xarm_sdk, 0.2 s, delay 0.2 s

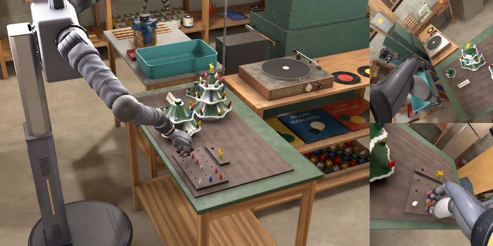R 445 -329 857, 0 1 -100, 96 -27 0, 4, tips 15 37 124, 24 55 125, 6 56 125, -10 40 60, -21 40 55. L 520 241 1308, 0 0 -100, -100 0 0, 96, tips 15 12 123, 21 -106 124, 4 -106 125, -13 -107 122, -28 -104 102. Base. Camera -143 -1928 2037, 30 80 -52, 94 -35 -1
right.set_servo_cartesian([444.5, -329.3, 856.9, 179.9, -0.5, 74.4])
right.set_gripper_position(32)
right.move_thumb(15.2, 36.9, 124.3)
right.move_index(24.0, 55.0, 125.4)
right.move_middle(5.8, 56.1, 125.1)
right.move_ring(-9.6, 40.2, 60.0)
right.move_little(-20.8, 40.2, 54.7)
left.set_servo_cartesian([520.5, 240.9, 1308.2, 179.9, 0.0, -90.0])
left.set_gripper_position(850)
left.move_thumb(15.1, 12.0, 123.1)
left.move_index(21.1, -105.7, 124.2)
left.move_middle(4.0, -106.2, 125.3)
left.move_ring(-12.5, -106.9, 121.5)
left.move_little(-28.1, -104.4, 102.2)
base.move(0.0, 0.0, 0.0)

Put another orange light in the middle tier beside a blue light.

right.set_servo_cartesian([452.5, -276.9, 902.8, 175.2, -5.8, 83.0])
right.set_gripper_position(0)
right.move_thumb(15.2, 43.9, 122.3)
right.move_index(22.7, 51.7, 124.4)
right.move_middle(5.7, 52.8, 123.5)
right.move_ring(-10.0, 41.1, 57.0)
right.move_little(-21.2, 41.2, 51.8)
left.set_servo_cartesian([520.4, 241.1, 1308.2, 180.0, 0.0, -90.0])
